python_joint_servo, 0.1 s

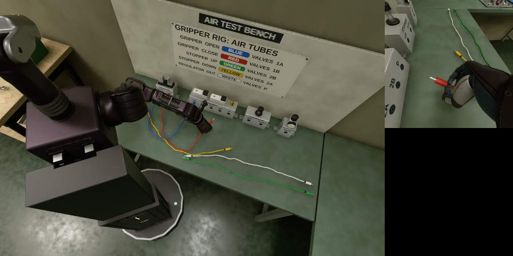R joints 51 -2 126 112 -28 -50 41, 147 -485 67, 43 -36 -83, -89 -30 -34, 0, tips 14 30 91, 15 47 91, 5 37 54, -8 35 48, -18 35 44. Torso joints 865. Base. Camera -328 -222 1046, 44 -16 -89, -33 -94 1
arm.servo_j([0.889, -0.035, 2.204, 1.958, -0.480, -0.865, 0.715])
arm.gripper.move(0.000)
arm.move_thumb(0.014, 0.030, 0.091)
arm.move_index(0.015, 0.047, 0.091)
arm.move_middle(0.005, 0.037, 0.054)
arm.move_ring(-0.008, 0.035, 0.048)
arm.move_little(-0.018, 0.035, 0.044)
torso.move(0.865)
base.move(0.000, 0.000, 0.000)

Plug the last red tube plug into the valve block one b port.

arm.servo_j([0.906, -0.051, 2.208, 1.966, -0.470, -0.872, 0.649])
arm.gripper.move(0.001)
arm.move_thumb(0.015, 0.035, 0.089)
arm.move_index(0.017, 0.042, 0.089)
arm.move_ring(-0.008, 0.035, 0.049)
